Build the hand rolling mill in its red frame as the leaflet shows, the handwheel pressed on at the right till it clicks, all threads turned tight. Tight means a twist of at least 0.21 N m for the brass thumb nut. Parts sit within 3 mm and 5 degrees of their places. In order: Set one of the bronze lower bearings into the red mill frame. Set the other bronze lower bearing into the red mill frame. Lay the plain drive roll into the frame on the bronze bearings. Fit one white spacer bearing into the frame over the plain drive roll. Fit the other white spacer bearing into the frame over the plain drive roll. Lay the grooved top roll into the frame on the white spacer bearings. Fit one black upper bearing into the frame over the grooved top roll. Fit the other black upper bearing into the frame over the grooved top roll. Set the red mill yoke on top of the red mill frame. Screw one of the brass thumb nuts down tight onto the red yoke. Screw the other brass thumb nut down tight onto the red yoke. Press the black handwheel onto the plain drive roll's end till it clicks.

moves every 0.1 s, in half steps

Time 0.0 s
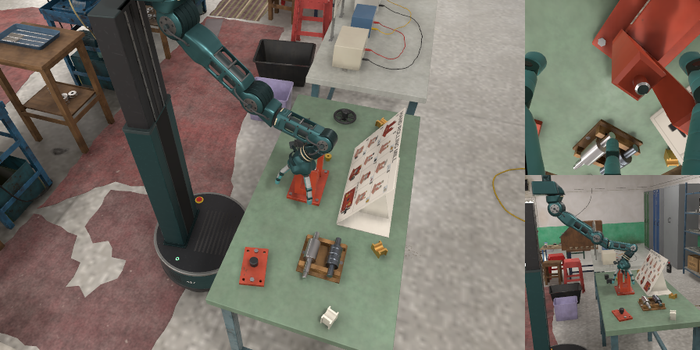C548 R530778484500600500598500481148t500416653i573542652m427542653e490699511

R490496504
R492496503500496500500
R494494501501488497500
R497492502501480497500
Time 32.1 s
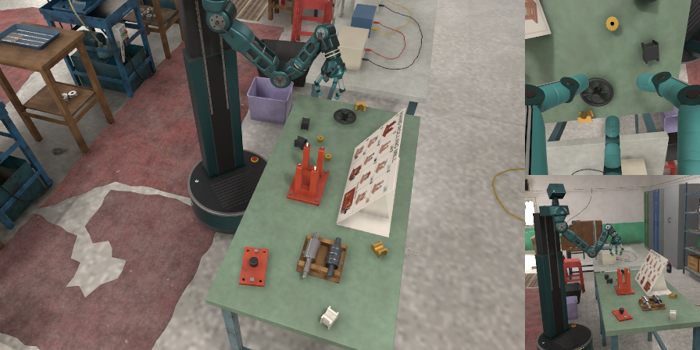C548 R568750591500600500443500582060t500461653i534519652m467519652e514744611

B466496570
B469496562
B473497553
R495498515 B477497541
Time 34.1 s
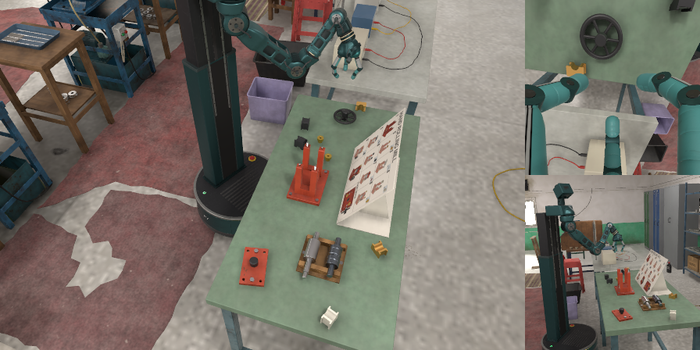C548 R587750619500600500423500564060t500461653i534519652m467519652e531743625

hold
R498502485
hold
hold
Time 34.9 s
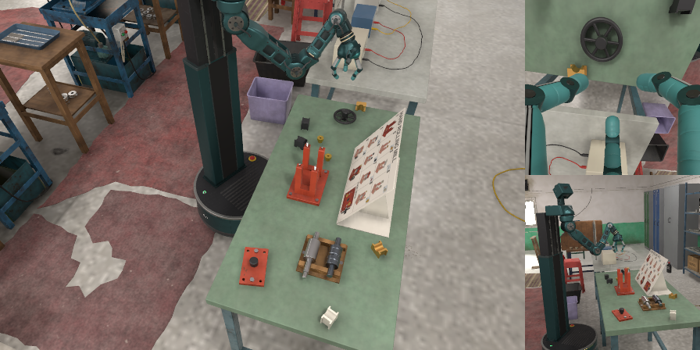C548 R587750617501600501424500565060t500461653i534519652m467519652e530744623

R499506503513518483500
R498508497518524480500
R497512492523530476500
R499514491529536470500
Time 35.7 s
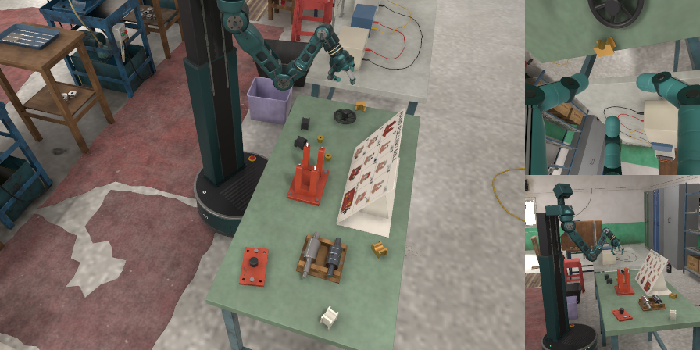C548 R590755618543586526462491592060t500461653i534519652m467519652e516756617

R506520499542544476500
R505522497543544478500
R506522499544546480500
R509520499544546480500
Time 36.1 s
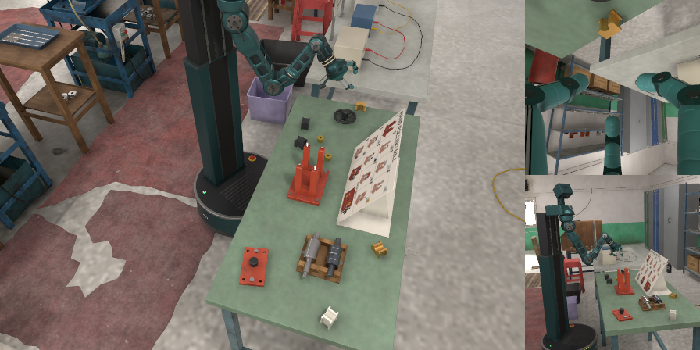C548 R593759618566568533490465593060t500461653i534519652m467519652e505762615

R508522502543544483500
R507522500544544484500
R507522500547544485500
R507522500548544487500
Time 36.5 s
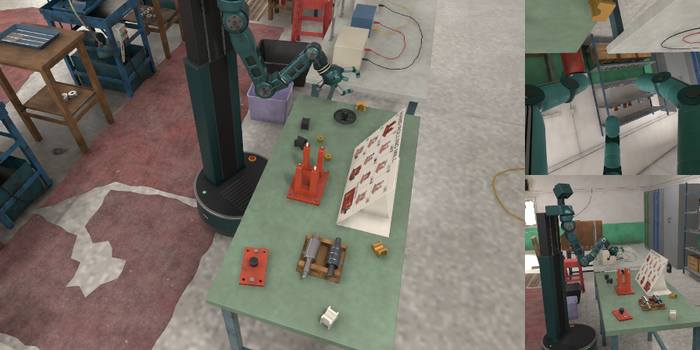C548 R596763619583548527512437576060t500461653i534519652m467519652e496765616

R510522501546544488500
R511520503548544489500
R509522504547544492500
R508520502547544492500
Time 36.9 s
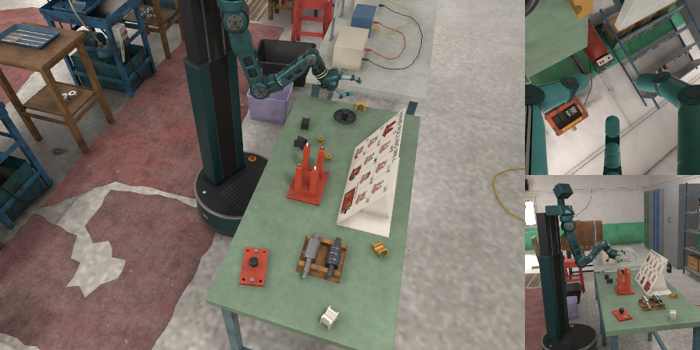C548 R599767619593534512526414543060t500461653i534519652m467519652e491767617

R508520502547544492500
R510520501547544492500
R510518501547544492500
R508518502545540496500
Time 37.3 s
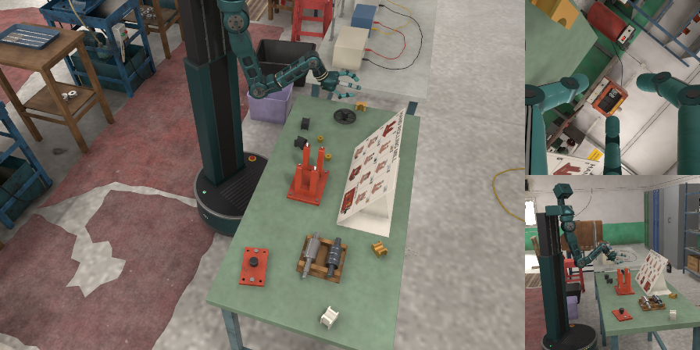C548 R601771619596528492528404502060t500461653i534519652m467519652e490767618

R504512500529526498500
hold
hold
hold
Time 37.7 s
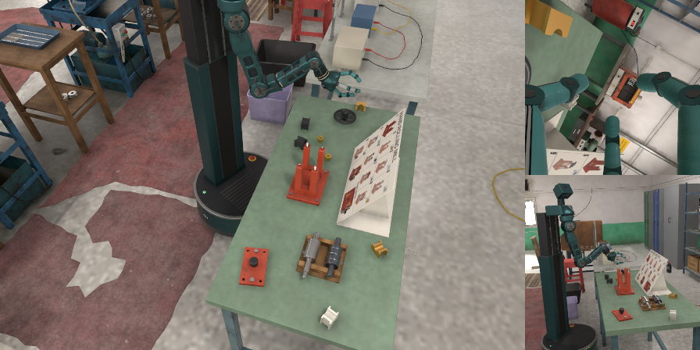C548 R602772620594529484527405486060t500461653i534519652m467519652e491767619

hold
hold
R496500498
R495500496
hold
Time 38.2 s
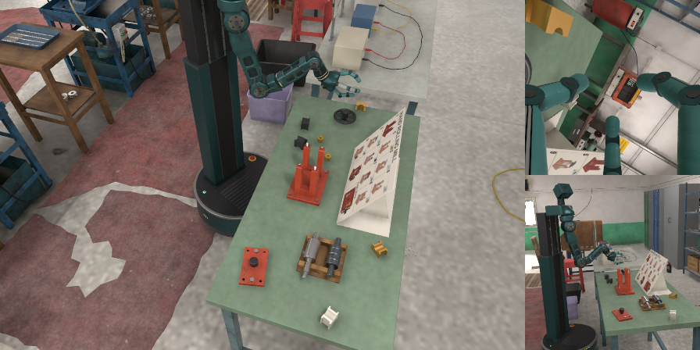C548 R602772619594529485527405487060t500461653i534519652m467519652e490767619

R498502497
hold
R499502498502504499500
R503508501520518497500
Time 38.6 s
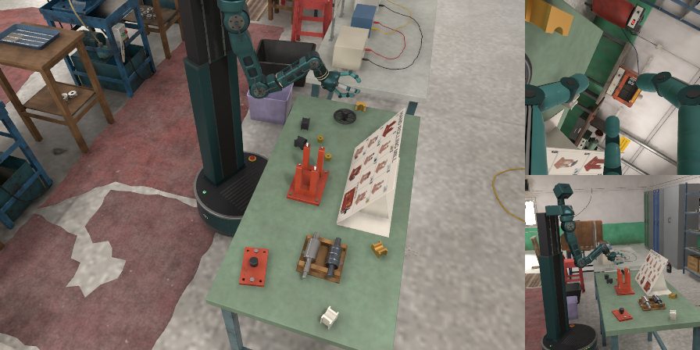C548 R602772619594529483526405484060t500461653i534519652m467519652e490767619

R508514502538534497500
R511518503547544499500
R511516503547546499500
R511516503547544499500
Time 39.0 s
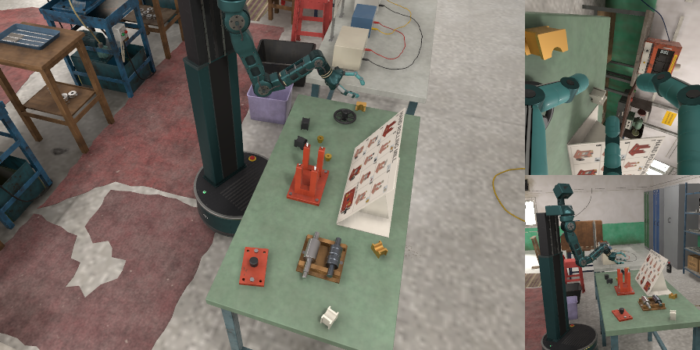C548 R604776619586537465514416447060t500461653i534519652m467519652e494766620

R510516501548544501500
R508514502548544501500
R508514502546546502500
R510514501547546504500
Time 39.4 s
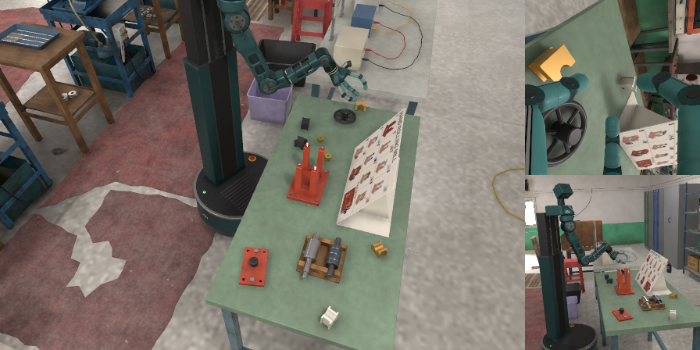C548 R607779620571552453492439421060t500461653i534519652m467519652e500764621

R510514501547544504500
R509514499545544505500
R509514499546546507500
R511514498546546507500
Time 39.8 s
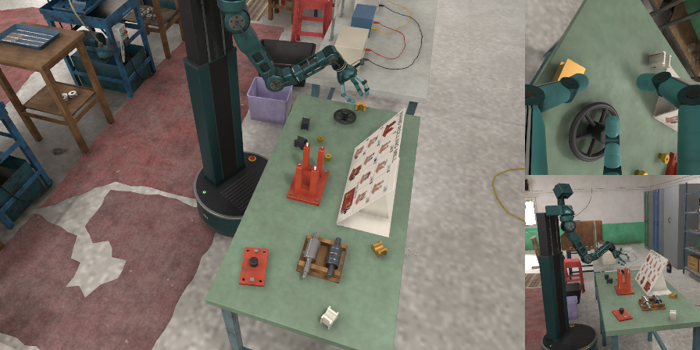C548 R608782620555569452469464412060t500461653i534519652m467519652e508760622

R510514496545546508500
R508514497546546509500
R508512497546546509500
R507512496544546510500
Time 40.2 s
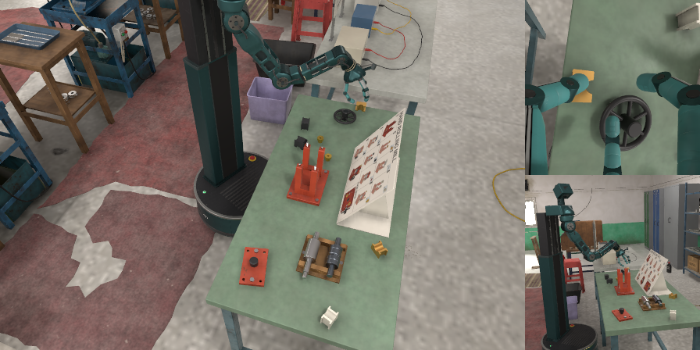C548 R611786620533588465437492422060t500461653i534519652m467519652e515756620

R508514497543546513500
R508514497543546513500
R505514497542544514500
R504512495540542515500
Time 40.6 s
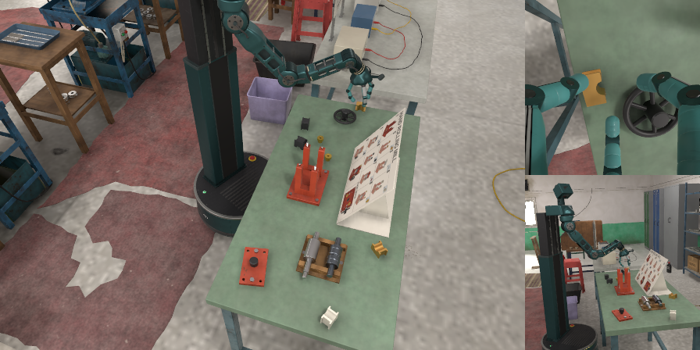C548 R612789621514598487415505447060t500461653i534519652m467519652e522751617

R505510497536540516500
R502510496529534513500
R501508497522526510500
R498506497516518507500
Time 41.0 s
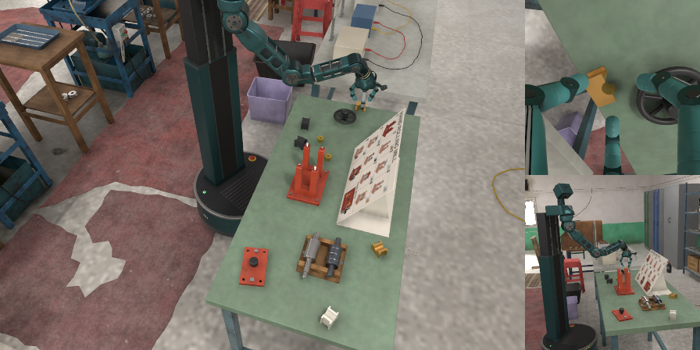C548 R613791621504600505405505469060t500461653i534519652m467519652e527747614

R496504498512514504500
hold
hold
R497500499500500500500
hold
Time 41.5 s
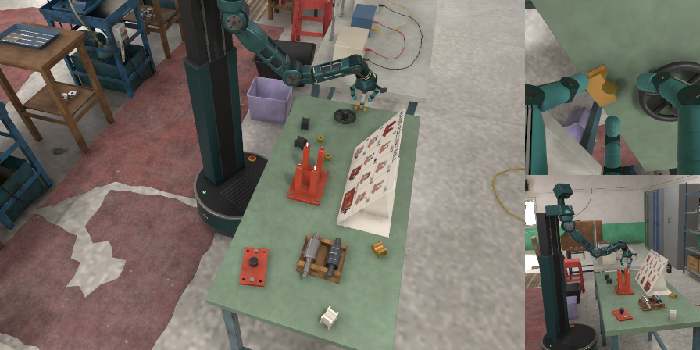C548 R613792621502600509404505474060t500461653i534519652m467519652e527747613

hold
R497516499
R497532499
R496542500
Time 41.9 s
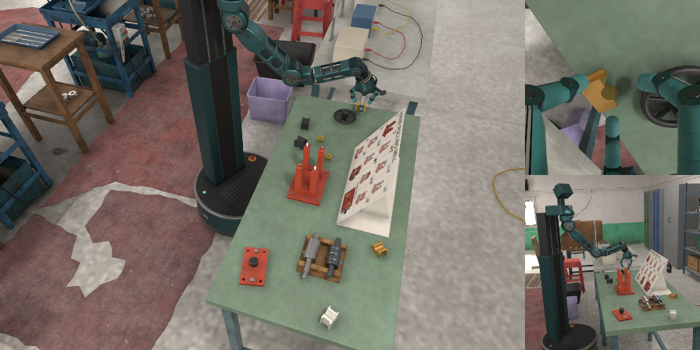C548 R613796621502600509404504474060t500461653i534519652m467519652e527747613

R497540502
R497538502
R496532500
R494520499
